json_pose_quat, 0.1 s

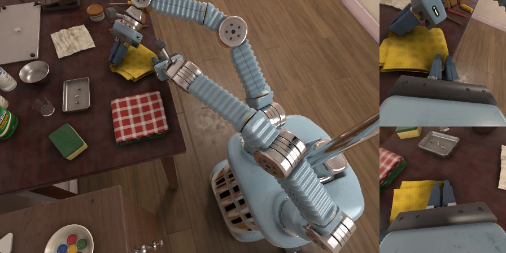R 540 -546 786, 68 44 -58, 55 -84 0, 10. L 395 -495 785, 21 -85 -48, -97 -24 0, 13. Camera 482 69 1384, -16 -41 -90, -94 33 2
{"right": {"position": [0.540, -0.546, 0.786], "rotation": [0.131, -0.852, -0.252, -0.439], "gripper": 0.010}, "left": {"position": [0.395, -0.495, 0.785], "rotation": [0.312, 0.678, -0.530, 0.402], "gripper": 0.013}}

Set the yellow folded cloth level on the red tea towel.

{"right": {"position": [0.540, -0.546, 0.782], "rotation": [0.129, -0.855, -0.254, -0.433], "gripper": 0.005}, "left": {"position": [0.396, -0.495, 0.781], "rotation": [0.312, 0.679, -0.530, 0.401], "gripper": 0.007}}
